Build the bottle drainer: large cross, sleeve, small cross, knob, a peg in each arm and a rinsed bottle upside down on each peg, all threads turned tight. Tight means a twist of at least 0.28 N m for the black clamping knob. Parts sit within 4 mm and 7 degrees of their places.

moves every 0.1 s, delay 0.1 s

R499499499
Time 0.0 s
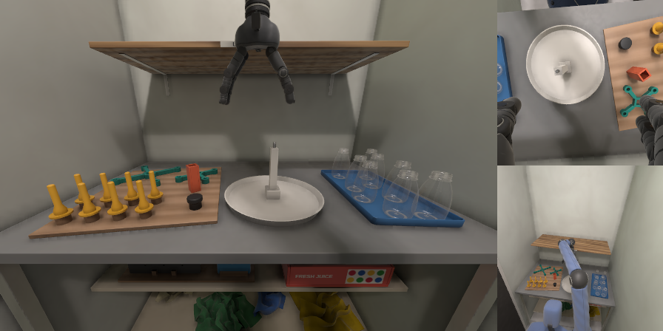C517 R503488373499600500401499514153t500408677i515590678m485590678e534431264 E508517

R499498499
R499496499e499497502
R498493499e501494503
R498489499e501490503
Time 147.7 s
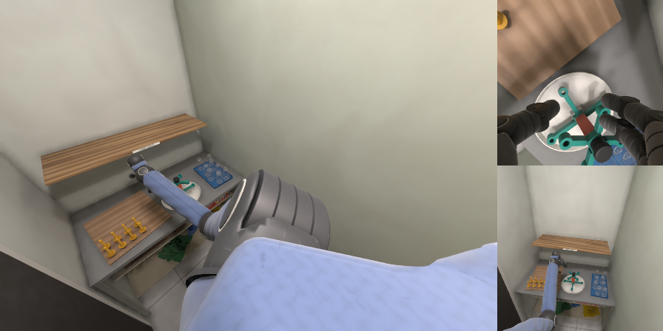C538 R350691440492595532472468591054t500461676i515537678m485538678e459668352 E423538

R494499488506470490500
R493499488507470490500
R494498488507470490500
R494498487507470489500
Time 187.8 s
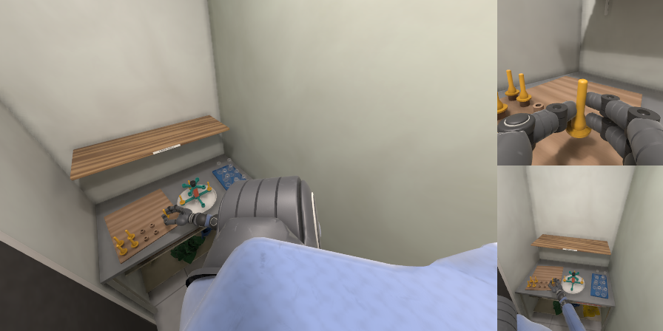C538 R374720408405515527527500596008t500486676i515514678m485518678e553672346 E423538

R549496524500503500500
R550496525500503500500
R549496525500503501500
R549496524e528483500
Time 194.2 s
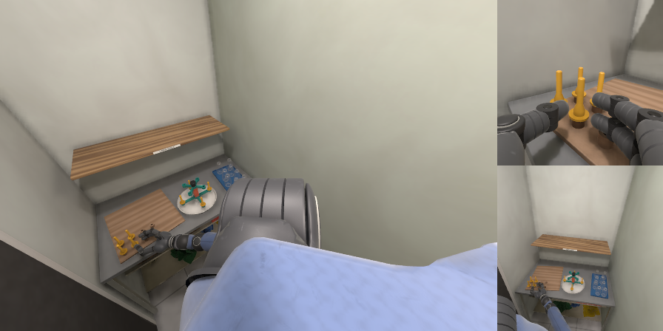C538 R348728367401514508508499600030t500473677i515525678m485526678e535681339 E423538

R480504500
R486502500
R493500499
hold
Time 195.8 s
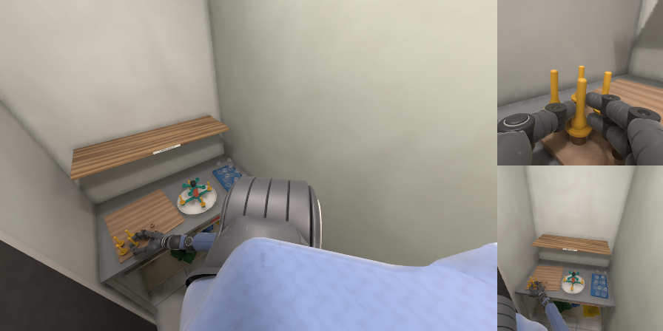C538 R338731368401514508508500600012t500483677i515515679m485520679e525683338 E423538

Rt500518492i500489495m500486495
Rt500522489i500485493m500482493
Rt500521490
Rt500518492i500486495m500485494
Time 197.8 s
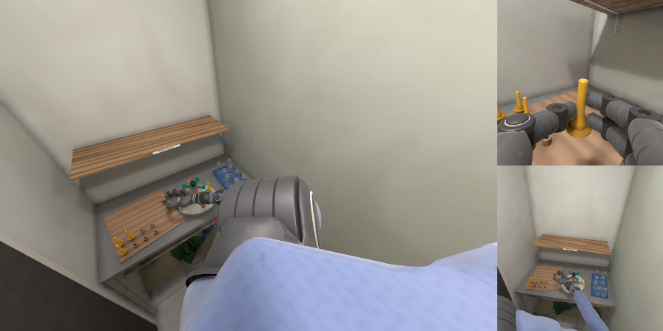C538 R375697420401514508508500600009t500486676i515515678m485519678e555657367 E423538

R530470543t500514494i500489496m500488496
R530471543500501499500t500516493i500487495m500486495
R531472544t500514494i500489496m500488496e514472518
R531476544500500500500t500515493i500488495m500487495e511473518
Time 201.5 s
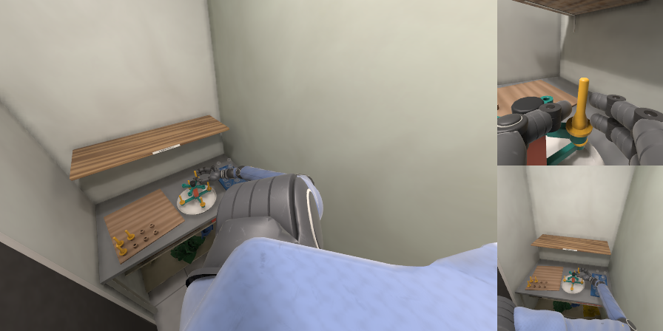C538 R408698472401515508508498600029t500474676i515523678m485528678e560637383 E423538

R518489497m500497500
R524478494m500495500
R523469488
R502478473e517497492
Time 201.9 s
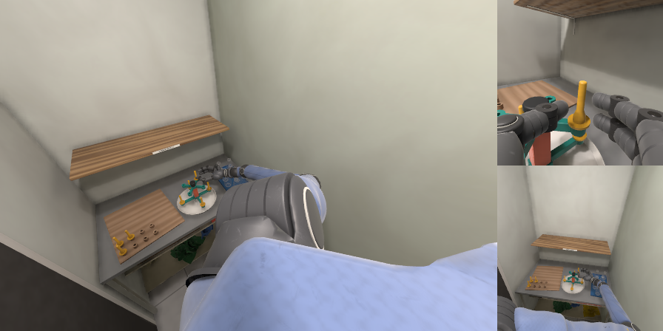C538 R415693471401515508508498600031t500473676i515525678m485528678e567634381 E423538

R477491460501500501500e504509490
R465497455501501500500e495516490
R463497455501500499500e493515491
R464498453500500498500e491514494
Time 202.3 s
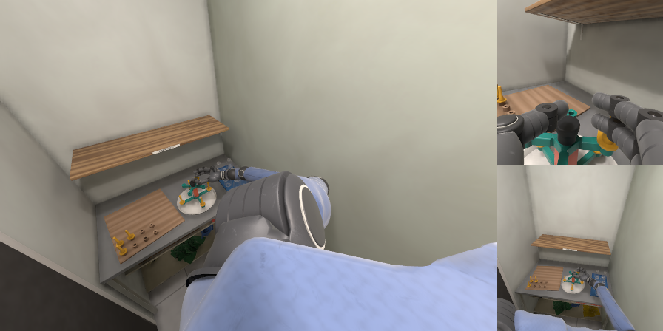C538 R406688454402515510509497600030t500473676i515525678m485526678e572637376 E423538

R465499454500500498500e490514495
R467502454500499498500e488515495
R467504454499499498500e485516495
R468508455499500498500e483517493
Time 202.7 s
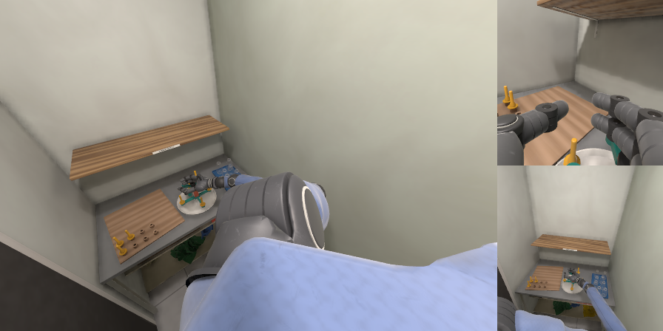C538 R390689434402519509509497600030t500473676i515525678m485526678e567644373 E423538

R468512456500500498500e481520492
R468517457e478523490
R468520458499499499500e476524488
R470523459e475524486
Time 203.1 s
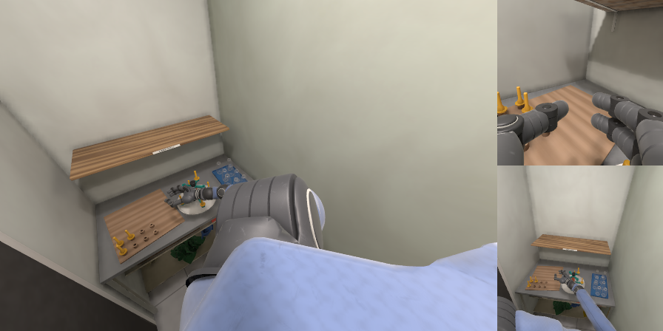C538 R377695417403521509509497600030t500473676i515525678m485526678e561652370 E423538

R470526460499500499500
R470527462
R469528463
R469528464499499499500
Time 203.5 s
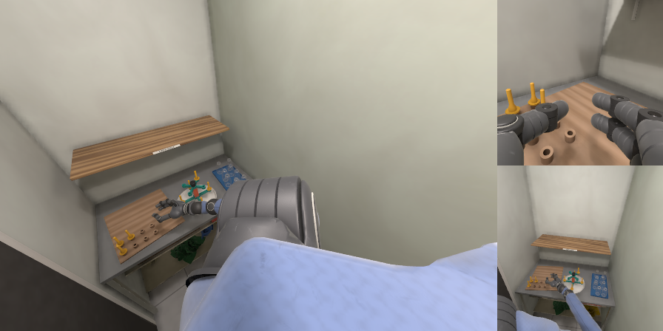C538 R363707400403522509509499600030t500473676i515525678m485526678e549664362 E423538

R467528465e467521484
R465526468e465519485
R467522471499500499500e466517485
R475513477
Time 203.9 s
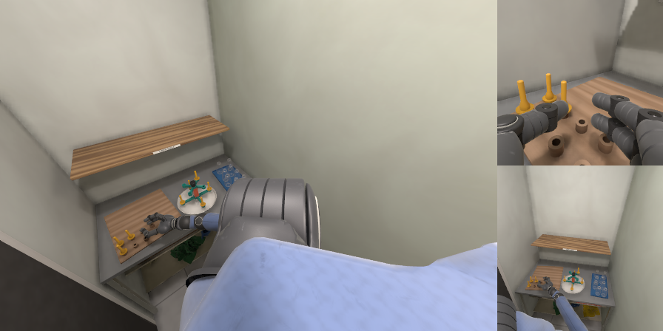C538 R348721385403523508508499600030t500473676i515525678m485526678e535674353 E423538

R485506484500500499500
R494501491
hold
hold
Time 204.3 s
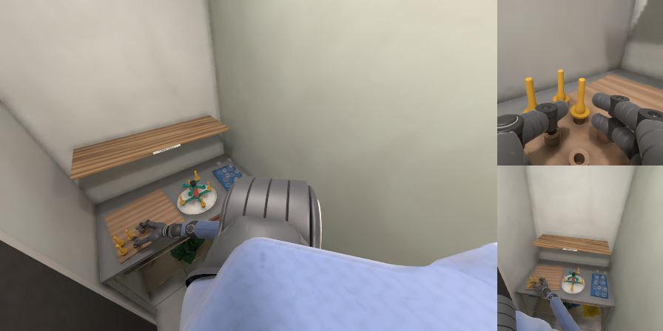C538 R340725378403524508508500600030t500473676i515525678m485526678e528678349 E423538

hold
R493502500
R485505500
R479507501
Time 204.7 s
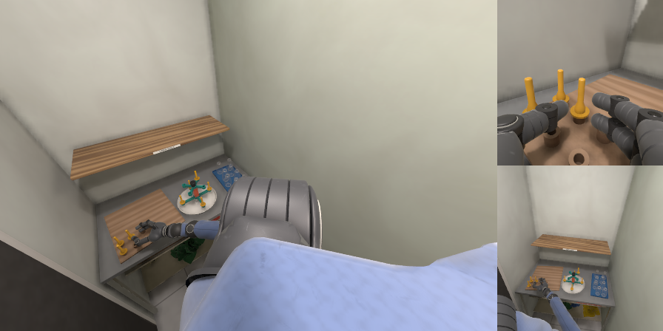C538 R339726378403524507508500600030t500473676i515525678m485526678e526678349 E423538

R476507501
R480506500
R486504500
R493500500
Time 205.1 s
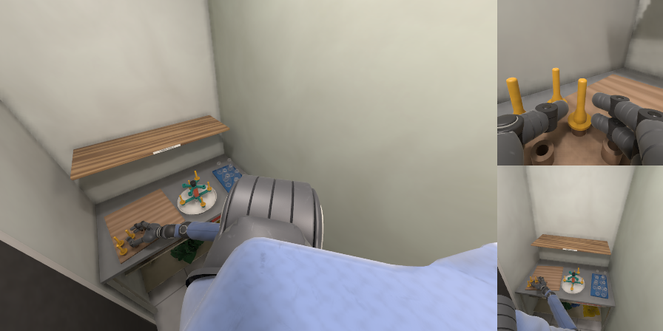C538 R330730379403524507508500600030t500473676i515525678m485526678e516680348 E423538

hold
hold
R501498499
Rt500503500i500497500m500497500
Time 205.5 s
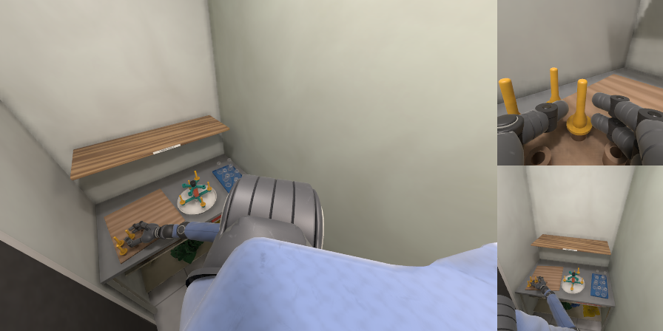C538 R328730379403524507508500600030t500473676i515525678m485526678e514680347 E423538

R500499499t500504500i500496500m500496500
Rt500504500i500496500
R500498499t500504500i500496500m500496500
Rt500504500i500496500m500496500
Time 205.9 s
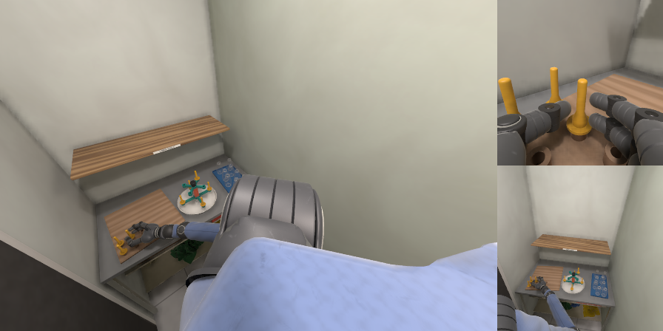C538 R328731379403524507508500600023t500477676i515521678m485523678e514680347 E423538

Rt500504500i500496500
Rt500504500i500496500m500496500
Rt500504500i500496500m500496500
Rt500504500i500496500m500501500
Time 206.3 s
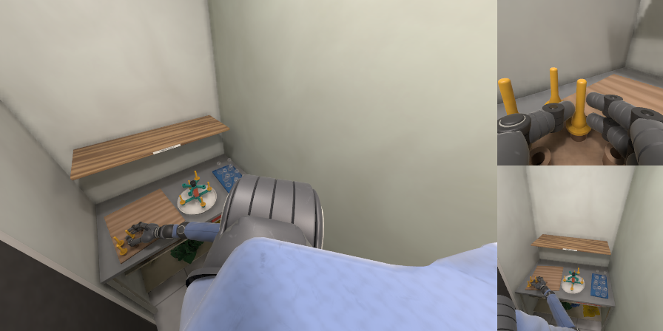C538 R327730379403524508508500600013t500482676i515516678m485519678e513680347 E423538

Rt500501500i500496500
Rt500499500i500499500
Rt500507497i500495498m500493498
Rt500515494i500490496m500487496
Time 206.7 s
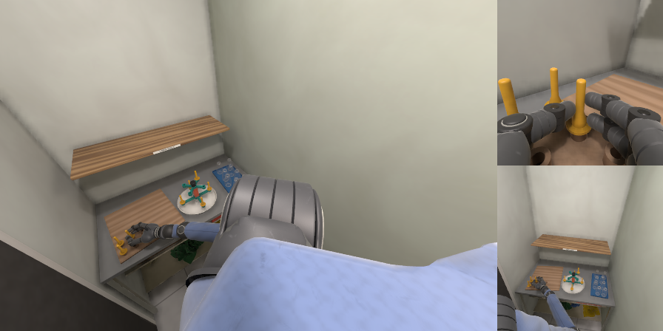C538 R327730379403524508508500600011t500483676i515514678m485520678e513680347 E423538

Rt500521491i500485494m500483494
Rt500519491i500485493
R501497499i500484493m500484494
R501490499e501497506
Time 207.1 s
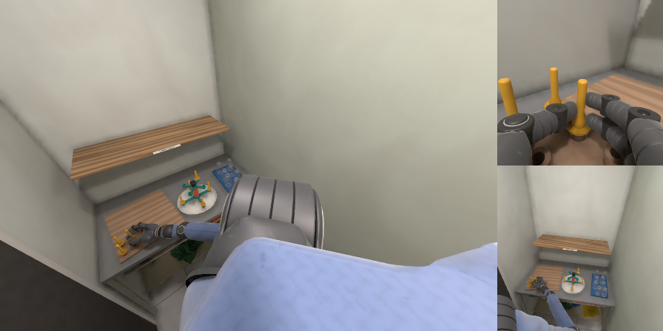C538 R327730379403524508508500600008t500486675i515514678m485518677e513680347 E423538

R503481501e505495509
R509475509500501500500e511493512
R516473519
R521473529500502500500
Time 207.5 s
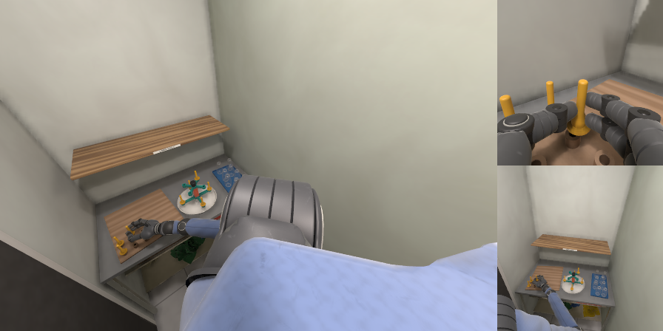C538 R331721384403524509509500600007t500486675i515514678m485517677e519677352 E423538

R522473538500503500500
R522470540500503500500
R521465541500503500500e518483522
R521463538500503500500e517481523
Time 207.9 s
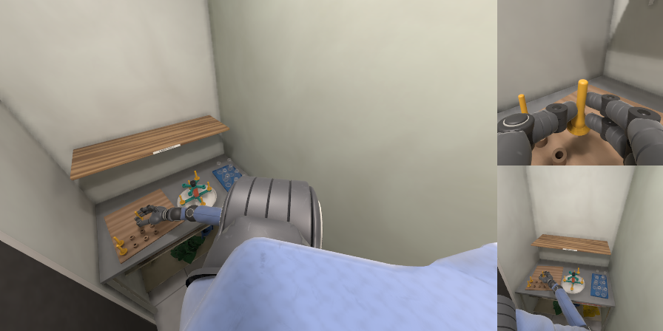C538 R341708402404525513514501599007t500486675i515514678m485517677e528671360 E423538

R520461537501503500500e517481522
R522462537501503500500e518481521
R525465537500503500500e519480520
R530471538500503501500e522480517
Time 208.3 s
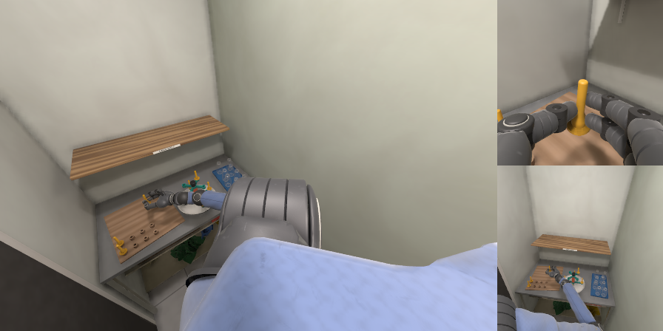C538 R349694416405525517518500598007t500486675i515514678m485517677e534664367 E423538

R533477539500503501500e523480515
R537486539
R539493539500501500500
R541501538
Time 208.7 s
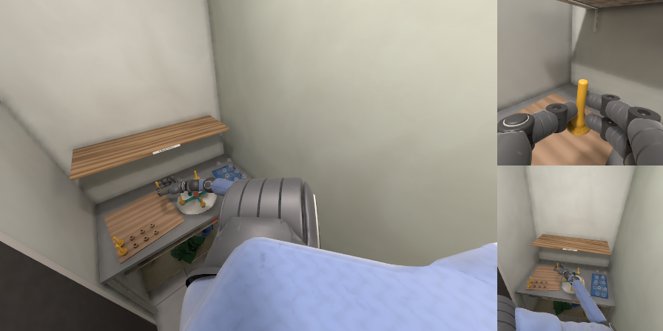C538 R364686434405525520521500598007t500486675i515514678m485517677e545655374 E423538

R542506536500501501500e522486504
R540511533e519487503
R537513530
R528508523
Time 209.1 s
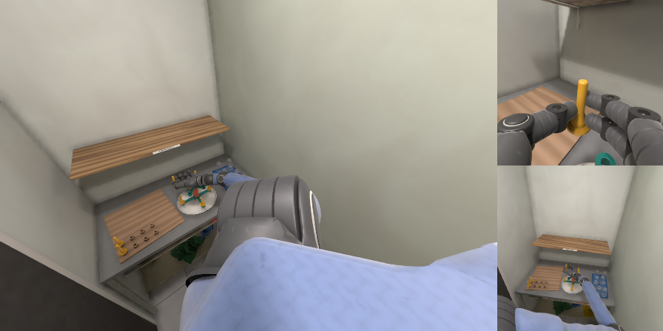C538 R382690450405524520521501598007t500486675i515514678m485517677e555649376 E423538

R518501515
R509498507
hold
hold
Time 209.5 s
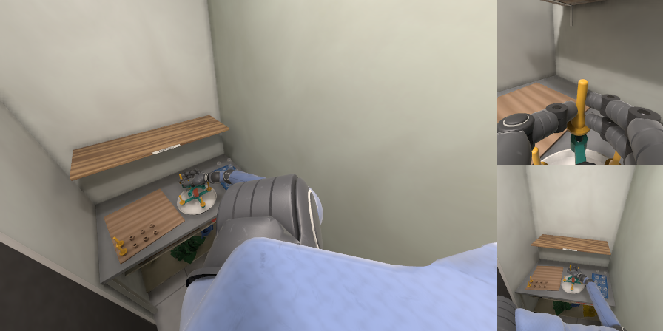C538 R389691456405524520521501598007t500486675i515514678m485517677e559646376 E423538

hold
R501502499502500499500
R502506499504500498500
R502509499
R501510499i500483492m500485495
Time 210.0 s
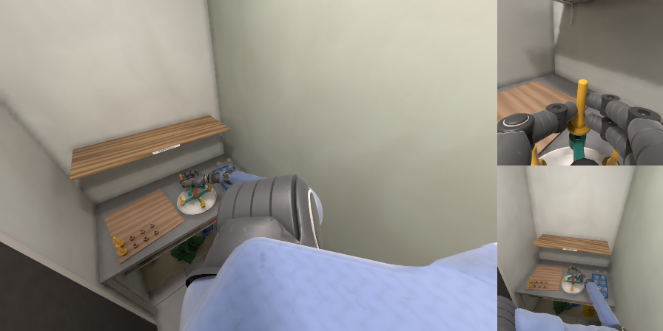C538 R389693456405525521521498598007t500486675i515514678m485517677e559646376 E423538

R500512498
R500514498
R500515499e493504500
R500513499e494503500
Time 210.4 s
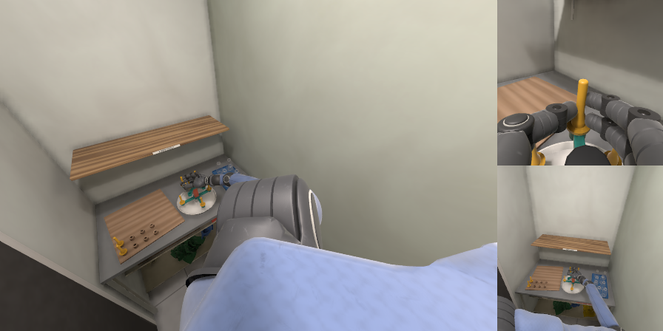C538 R388698457405524521521497598007t500486675i515514678m485517677e556648376 E423538

R500513498i500485493m500485494e495504499
Re496504499
hold
hold
